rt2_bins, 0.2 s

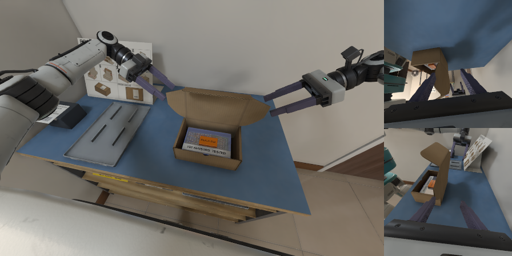R 564 -190 172, -10 82 -57, 100 8 -6, 79. L 566 210 173, -11 -81 -57, 99 -9 -6, 79. Base. Head 12 50. Camera 145 16 478, 63 13 -77, 21 -98 0

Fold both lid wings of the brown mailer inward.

0 128 134 128 128 128 128 97 127 123 128 128 128 128 97 128 128 128 128 128
